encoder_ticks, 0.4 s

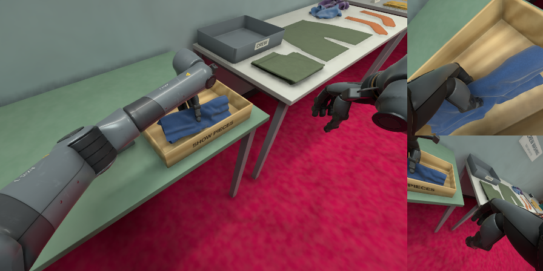R joints -9 93 14 137 69 -66 50, 490 -315 191, 0 1 -100, 100 0 0, 40, tips 17 18 124, 26 75 125, 6 75 124, -15 75 121. L joints 63 18 -48 64 49 -96 85, 661 34 38, -37 -30 -88, -69 -55 48, 10, tips 16 -25 124, 24 -52 126, 6 -50 126, -13 -50 123. Torso joints 584. Base. Head 0 49. Camera 129 0 536, 66 0 -75, 0 -100 0
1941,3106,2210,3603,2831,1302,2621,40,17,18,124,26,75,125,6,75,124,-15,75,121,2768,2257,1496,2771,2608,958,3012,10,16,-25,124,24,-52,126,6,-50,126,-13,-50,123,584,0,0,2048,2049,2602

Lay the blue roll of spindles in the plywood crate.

1940,3106,2211,3603,2831,1302,2621,40,17,18,124,26,75,125,6,75,124,-15,75,121,2766,2258,1496,2782,2603,952,3021,0,17,-37,122,23,-50,125,6,-53,125,-13,-55,123,584,0,0,2048,2050,2601
